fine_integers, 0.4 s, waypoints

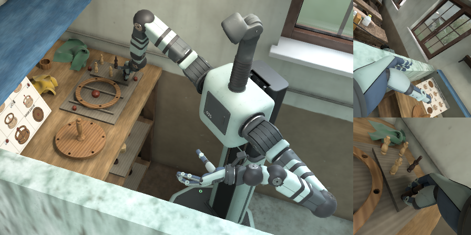R 172 -632 55, 19 -7 -98, -36 -93 0, 11, tips 12 28 104, 20 51 105, 5 52 105, -8 34 53. L 421 215 446, 34 -93 10, -92 -31 25, 81, tips 13 10 103, 18 -89 104, 3 -89 105, -11 -90 102. Base. Camera 1026 869 1553, -44 -54 -72, -83 55 9
17204,-63228,5501,30362,-5722,3098,1089,1218,2769,10401,2033,5066,10535,544,5168,10491,-837,3391,5332,42099,21546,44559,14344,-7515,13303,8060,1260,1027,10332,1775,-8898,10427,335,-8947,10526,-1057,-9013,10209,0,0,0

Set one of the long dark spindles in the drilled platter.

17204,-63228,7501,30364,-5700,3120,0,1440,4061,10009,1833,4366,10334,444,4568,10291,-837,3392,5050,42066,21566,44564,14335,-7521,13313,8060,1259,1026,10333,1774,-8897,10428,335,-8946,10526,-1057,-9014,10208,-17,-13,0
